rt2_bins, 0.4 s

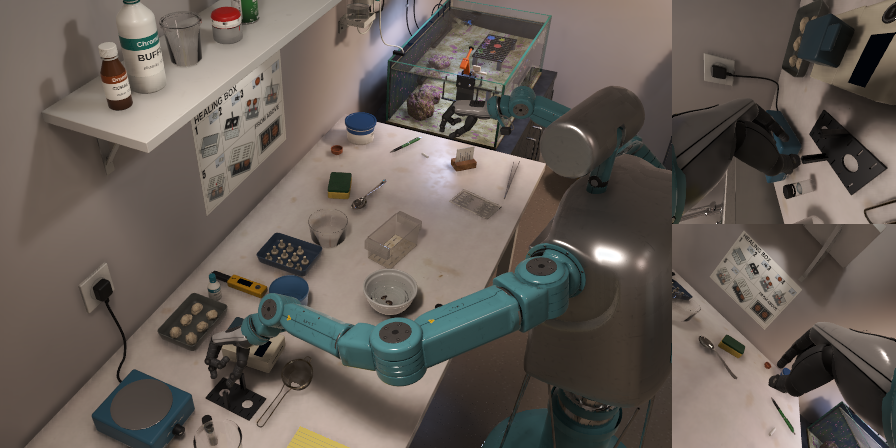R 634 -330 203, 47 17 -87, 81 29 50, 7, tips 15 31 125, 16 62 126, 6 44 74. L 597 621 83, -7 50 -86, -99 -14 0, 14, tips 15 -27 124, 15 -67 125, 6 -44 74. Base. Camera -208 1218 1288, 49 -60 -63, -78 -62 -2

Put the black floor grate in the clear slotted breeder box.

0 128 128 128 128 128 128 237 128 128 128 128 128 128 128 128 128 117 135 107 128 128 128 218 128 128 128 128 128 128 128 128 128 128 128 128
